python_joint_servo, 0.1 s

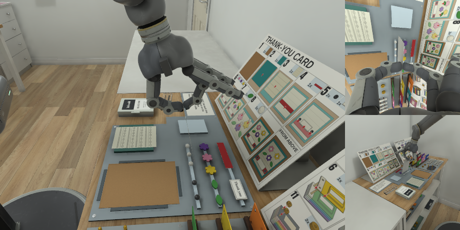R joints 16 18 -17 106 3 43 -31, 587 -286 161, 33 -13 -94, 87 -34 35, 0, tips 0 -13 158, 30 122 160, 0 9 160, -30 122 159. Torso joints 685. Base. Camera 373 -653 436, 36 73 -57, 90 -43 2
arm.servo_j([0.273, 0.315, -0.294, 1.853, 0.056, 0.750, -0.534])
arm.gripper.move(0.000)
arm.move_thumb(0.000, -0.013, 0.158)
arm.move_index(0.030, 0.122, 0.160)
arm.move_middle(0.000, 0.009, 0.160)
arm.move_ring(-0.030, 0.122, 0.159)
torso.move(0.685)
base.move(0.000, 0.000, 0.000)

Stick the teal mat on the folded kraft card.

arm.servo_j([0.359, 0.299, -0.311, 1.858, 0.024, 0.866, -0.664])
arm.move_thumb(0.000, -0.013, 0.157)
arm.move_middle(0.000, 0.008, 0.160)
